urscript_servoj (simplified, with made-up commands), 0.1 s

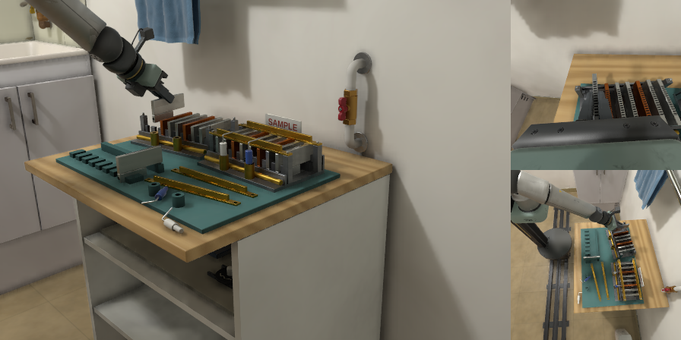R joints -118 -53 -132 103 -138 0 -94, 665 -213 117, 74 14 -66, 18 -98 0, 8. Torso joints 456. Base. Camera -59 -1367 400, 62 71 -34, 75 -66 -2
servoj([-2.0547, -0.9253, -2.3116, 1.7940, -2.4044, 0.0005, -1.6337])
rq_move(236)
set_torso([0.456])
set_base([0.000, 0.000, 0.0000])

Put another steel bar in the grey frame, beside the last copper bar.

servoj([-2.0504, -0.9351, -2.3061, 1.7944, -2.4091, 0.0089, -1.6373])
rq_move(254)
